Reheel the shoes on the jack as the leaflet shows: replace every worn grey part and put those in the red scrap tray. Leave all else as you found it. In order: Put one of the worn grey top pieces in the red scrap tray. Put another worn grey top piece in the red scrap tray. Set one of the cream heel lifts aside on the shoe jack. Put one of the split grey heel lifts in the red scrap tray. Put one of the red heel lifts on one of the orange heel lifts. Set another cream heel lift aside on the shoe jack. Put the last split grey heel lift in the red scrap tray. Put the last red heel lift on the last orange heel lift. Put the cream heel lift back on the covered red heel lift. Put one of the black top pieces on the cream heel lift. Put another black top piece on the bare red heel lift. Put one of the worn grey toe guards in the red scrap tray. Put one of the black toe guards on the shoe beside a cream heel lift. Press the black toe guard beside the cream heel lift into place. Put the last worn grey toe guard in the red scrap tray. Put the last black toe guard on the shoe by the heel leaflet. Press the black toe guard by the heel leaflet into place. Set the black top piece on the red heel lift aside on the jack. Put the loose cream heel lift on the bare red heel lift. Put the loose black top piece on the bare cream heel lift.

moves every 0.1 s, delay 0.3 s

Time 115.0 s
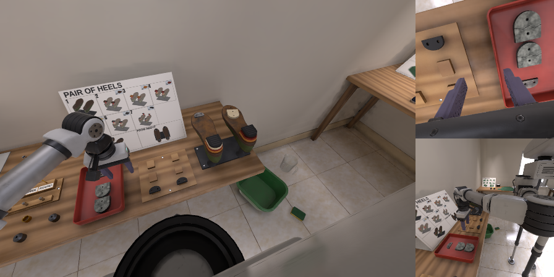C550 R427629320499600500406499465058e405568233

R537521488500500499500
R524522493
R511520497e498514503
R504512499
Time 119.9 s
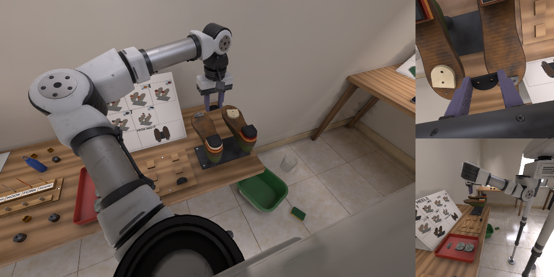C550 R509599374500600499406500465039e438546313

R521522525
R511520514
R503517504
R499510500
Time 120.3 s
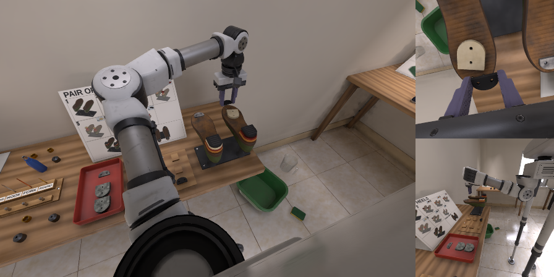C550 R523605388500600499406500465039e455550326

hold
hold
R500500500
hold
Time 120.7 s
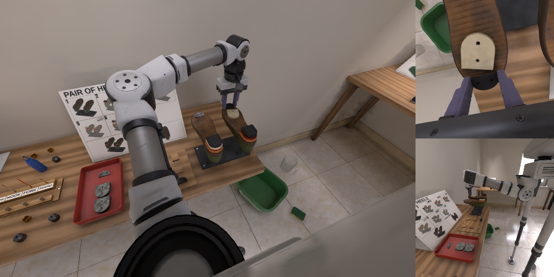C550 R524611391500600500406500465039e458554329

R500502499
R500504499
R500505499
R500505499
hold
R500501500
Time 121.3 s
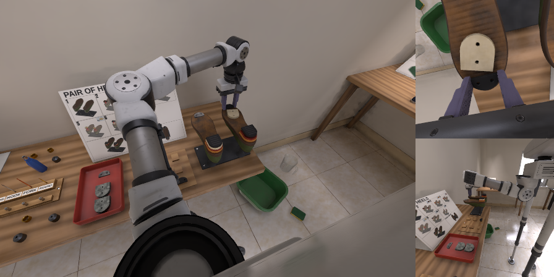C550 R524612390500600500406500465040e458555329

hold
hold
R500501500500500500511
hold
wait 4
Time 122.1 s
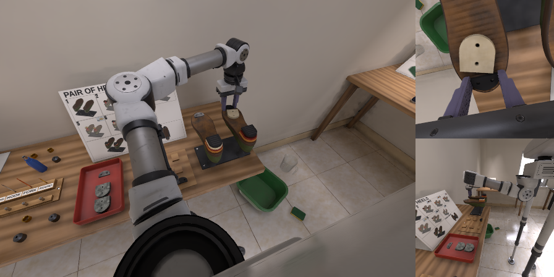C549 R524613390500600500406500465041e457555329

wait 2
R500494502
R499490503
R499492502
hold
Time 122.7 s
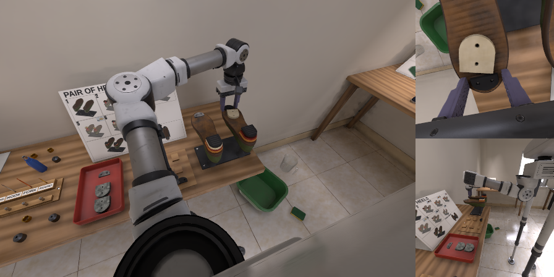C550 R524613390500600500406500465052e457555329

hold
hold
R500500500500500500462
hold
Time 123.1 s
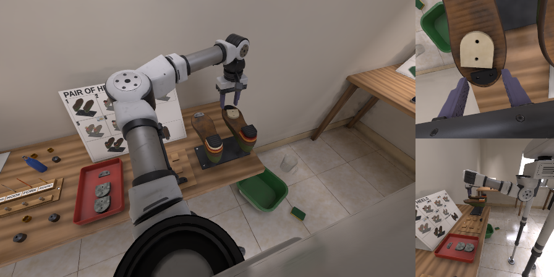C549 R524610391500600500406500465052e458554329

hold
hold
hold
hold
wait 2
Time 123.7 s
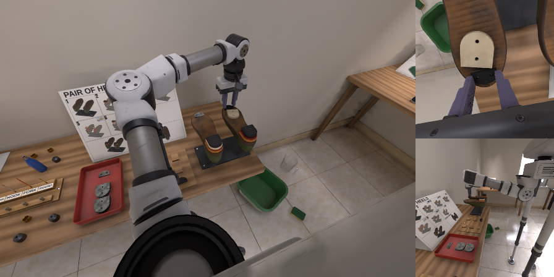C550 R524610391500600500406500465032e458554329

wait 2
R500503500
R500506500
R500507500
R500505500
hold
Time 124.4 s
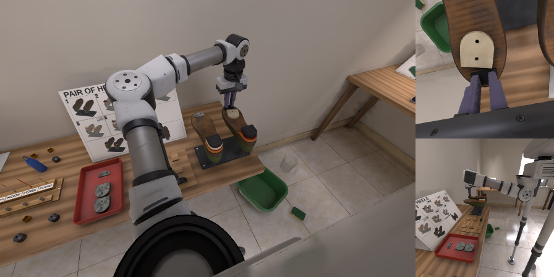C550 R524610391500600500406500465014e458554329

hold
R500508500
R500512500
R500515500
R500517500
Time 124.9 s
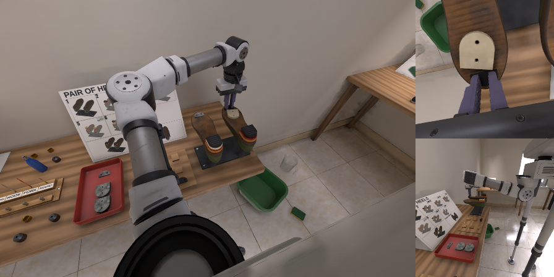C549 R524612391500600500406500465014e458555329

R500518500
hold
hold
R500512500499500500540
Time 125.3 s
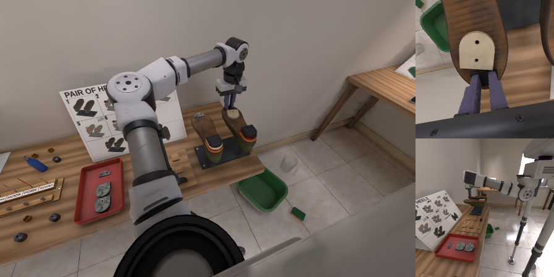C549 R524612392501600501406501465014e458555330

R500506500499500500540
R500497500500500501540
R498489499500500500540
R487480495500500500527
R471479489
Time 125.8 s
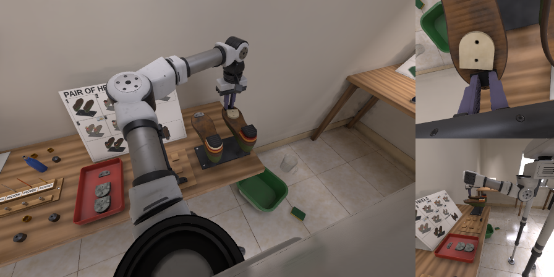C549 R524612391500600500406500465023e458555329

R459484484
R453492481
R453497481e463494472
R456501483e468496473
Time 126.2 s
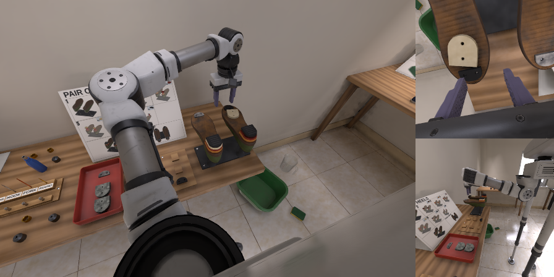C549 R518605389500600500406500465057e453551325

R466505487
R478507491
R490505496
hold
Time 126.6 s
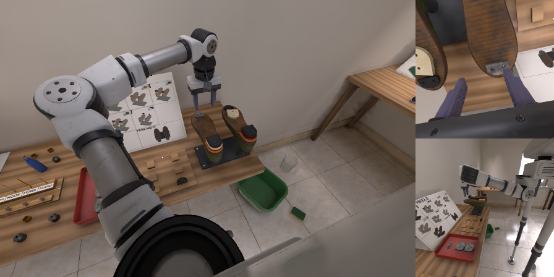C549 R496604381500600501406500465057e437549314

hold
hold
R500510500
R500519500500501500500
R500519501
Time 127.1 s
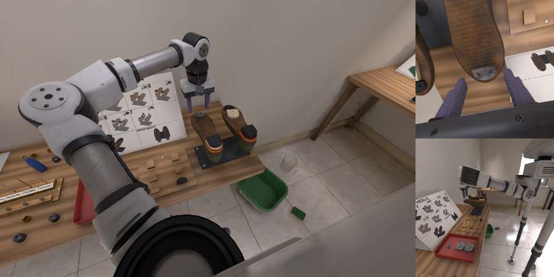C550 R492605379500600500406500465057e433550310

R500514500
R501507500
hold
hold
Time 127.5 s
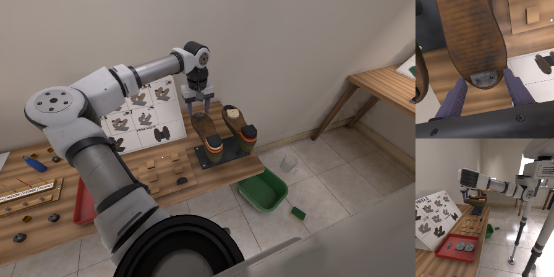C550 R492611379500600500406500466057e432553311

hold
R500500500500500500473
hold
hold
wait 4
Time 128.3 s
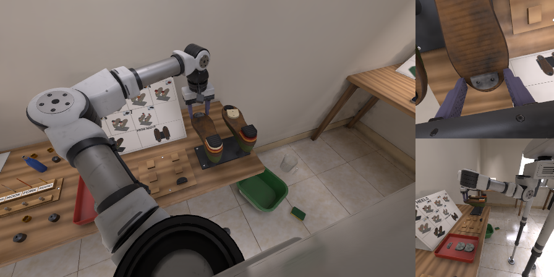C550 R492613379500600500406500466057e432553311

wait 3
R500497500
R500493500
R500486500
R498483499
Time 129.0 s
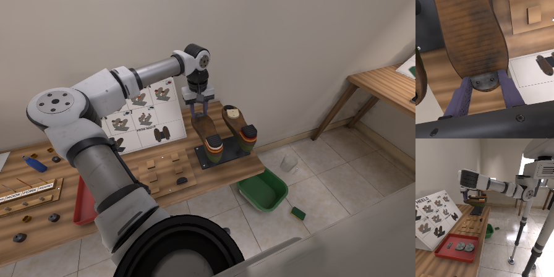C550 R492613379500600500406500466041e432553311

R487483492
R473486484
R462493478
R457500475
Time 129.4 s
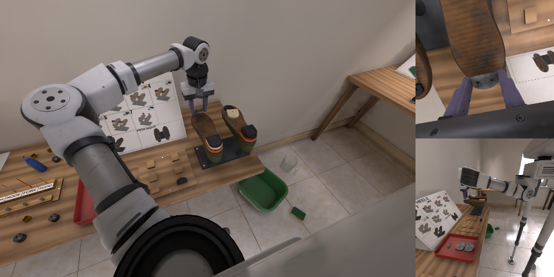C550 R491607379500600500406500466041e432551310

R455505473
R455507473
R455508473
R456509474499500500500
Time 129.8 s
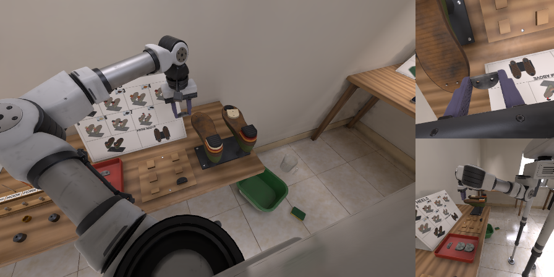C550 R475605369500600501406501466041e422550298

R456510474
R456512474
R456513474
R456514474
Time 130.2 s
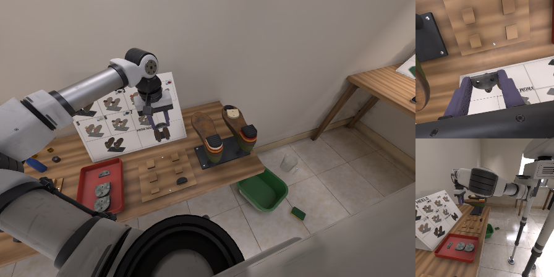C550 R455608358500600500406500466041e412553280

R457515474
R457516474
R457517475
R458518475
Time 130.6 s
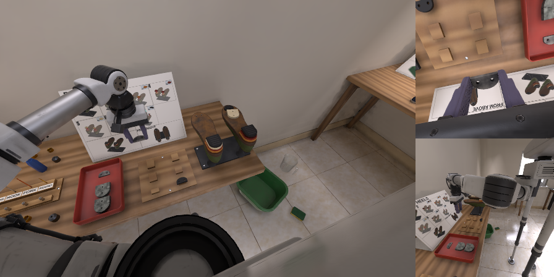C550 R436614346500600500406501466041e406557262

R459521475
R459523476
R461527478500499500500
R465530479
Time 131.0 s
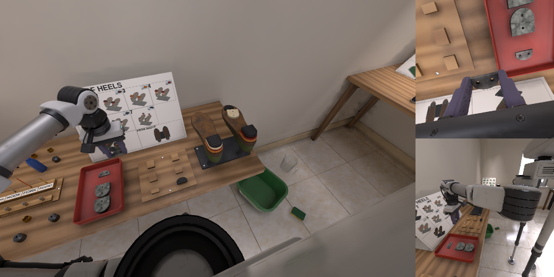C550 R417622335500600500406500466041e404562247

R473533484
R482534490
R491531495
R498526498
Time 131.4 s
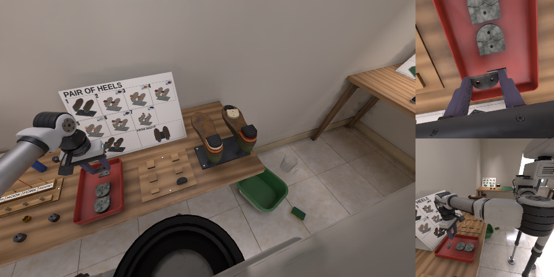C550 R401634326501600500406501465041e404569236

R500519500
R500512500
R500506500
hold
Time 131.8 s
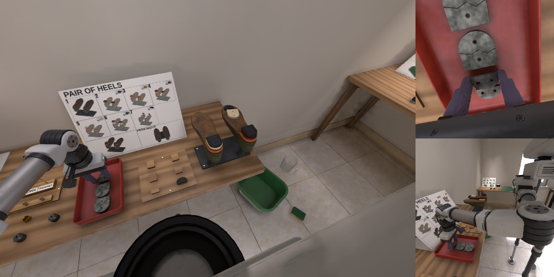C550 R398647324500600500406500465041e404576234

hold
hold
R500500500500500500517
hold
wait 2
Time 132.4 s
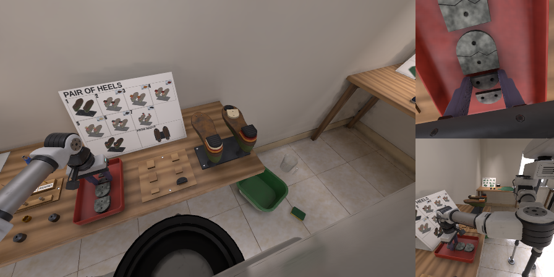C550 R398649324500600500406500465041e404577235

hold
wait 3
R500489500
R501478500
R507470499
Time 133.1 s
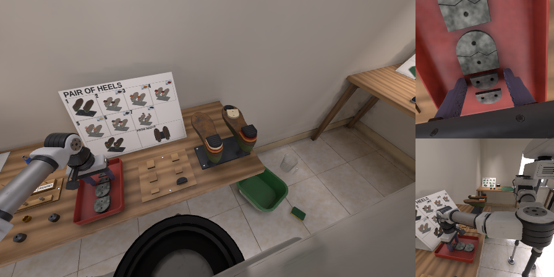C550 R397649324500600500406500465058e404577235

R515468499
R528471499
R539477499
R546484499
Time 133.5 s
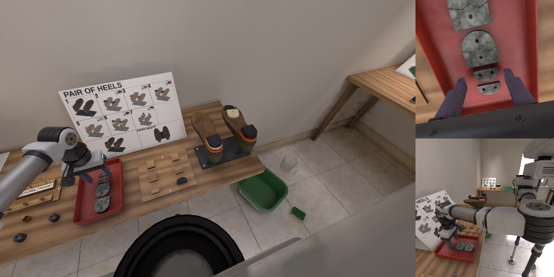C550 R399641324500600500406500465058e405573234

R549490499
R550494499
R550497499
R550501498
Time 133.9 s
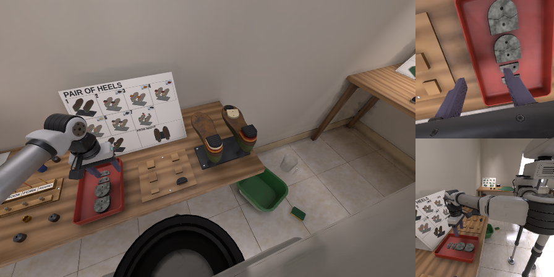C549 R414631324500600500406500465058e405567233

R550503499
R550504499
R550505499
R549508498
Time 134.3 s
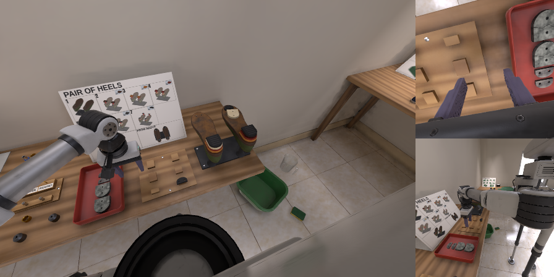C550 R436629323500600500406500465058e405564238

R548510498
R545511499
R539512499
R528513499
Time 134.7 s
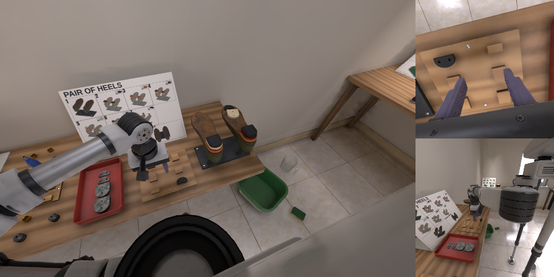C550 R458632322500600500406500465058e404564250

R517512500
R508507500
hold
hold
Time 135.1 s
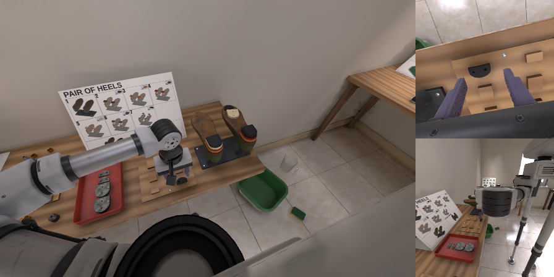C550 R474637321500600500406500465058e405566264

R500500500
R500502500
R499510501
R498517501
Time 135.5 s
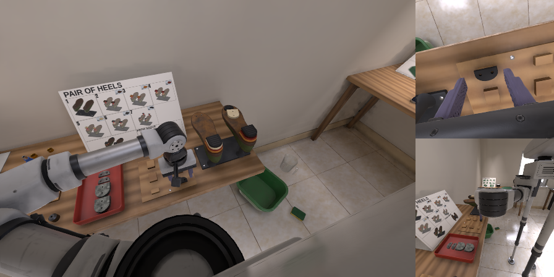C549 R476639321500600500406500465058e405567266

R498517501
R499513500
R500507500
hold
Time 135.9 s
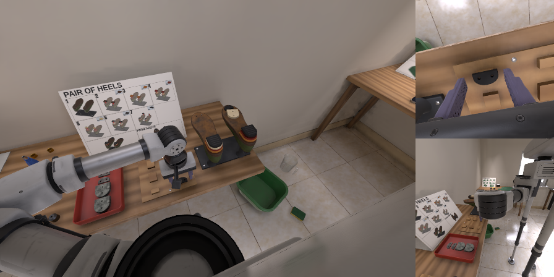C550 R476644322500600500406500465058e405569267

hold
R500500500500500500472
hold
hold
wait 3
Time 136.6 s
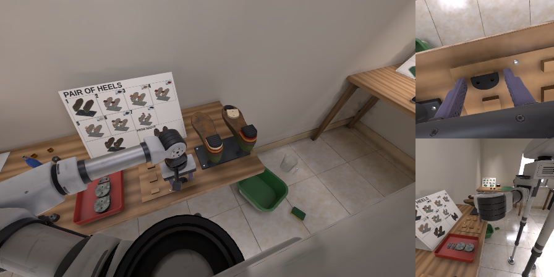C550 R476646322500600500406500465058e405570267

hold
hold
R500492500
R500481500e500493497
R500469501e501487497
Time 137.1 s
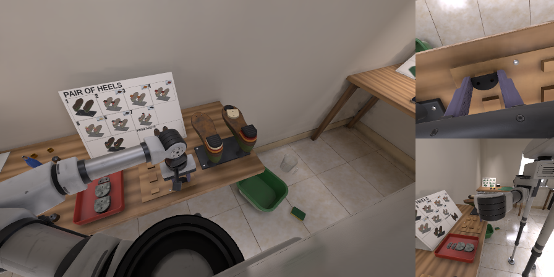C550 R476646322500600500406500465040e405570267

R500459503e501480496
R501452506e503476499
R502448510e505476504
R504448516
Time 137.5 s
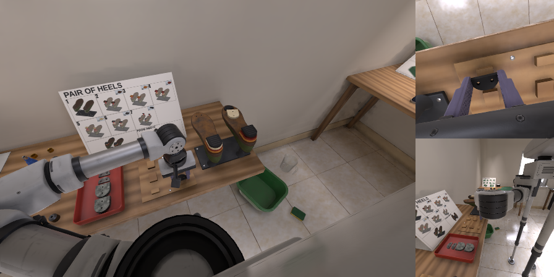C550 R476641322500600500406500465039e405567266

R506450522
R509455530
R511462538
R513471545
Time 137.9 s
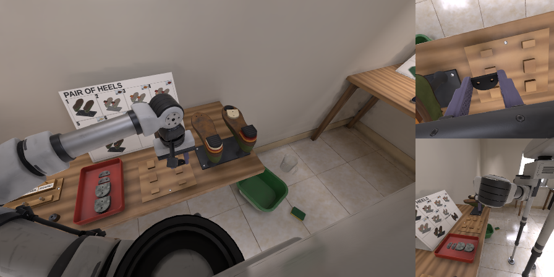C549 R477617326500600500406500465039e407557267

R514481550
R515491553
R515500554501500501500
R515508554
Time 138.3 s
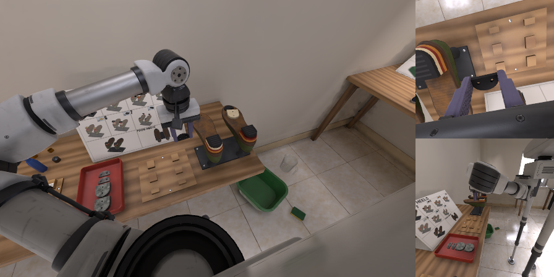C549 R481600342501600499406500465039e414549281

R514515551
R512521544
R509524535
R505523520
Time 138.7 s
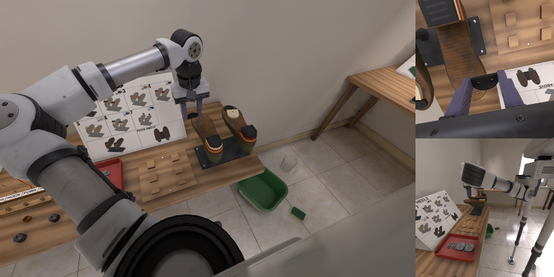C550 R488599364500600499406500465039e425548300

R501518506
R499510500
hold
R500501500
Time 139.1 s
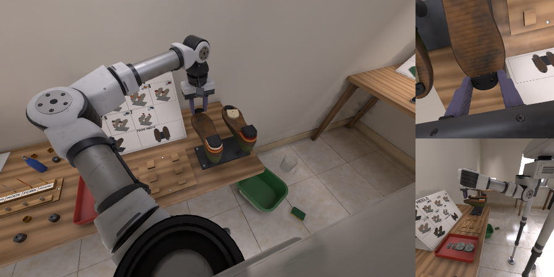C550 R492608379500600499406500465039e432554311

hold
hold
R501502499
R501504499
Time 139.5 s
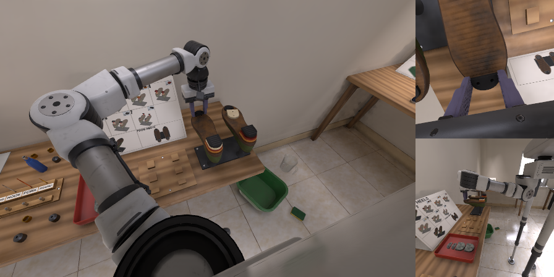C550 R492611379500600500406500465041e432555311

R500505499
R500505500
R500503500
hold
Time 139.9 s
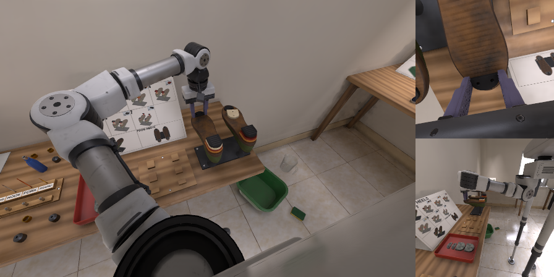C550 R492612379500600500406500465041e432555311

R500501500
hold
R500501500500500500511
hold
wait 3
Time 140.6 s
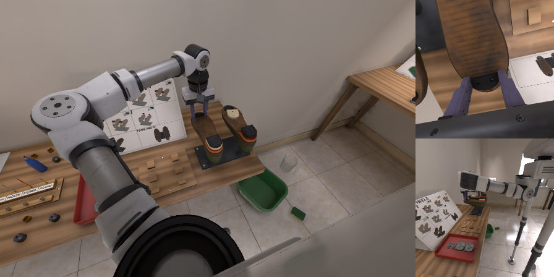C549 R492613379500600500406500465041e432556311

hold
R499495502
R499490503
R499492502
hold
